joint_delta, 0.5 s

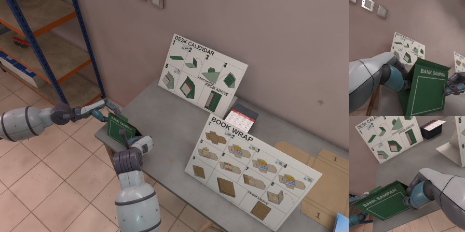R joints 79 11 -52 104 36 -79 99, 720 235 71, -9 77 -64, 92 -17 -34, 0, tips 21 49 152, 26 66 155, 9 56 78. L joints 26 63 -2 110 86 -15 32, 726 386 56, 45 -75 -48, -89 -32 -32, 0, tips 23 -50 153, 30 -68 154, 6 -67 154. Torso joints 387. Base. Camera 513 -287 958, 39 46 -79, 79 -61 3

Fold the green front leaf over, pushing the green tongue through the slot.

R500498498498497502500500t500499500i500501500m500499501 L505497493498496497505501t501493498i500505498m500507497 B500500500
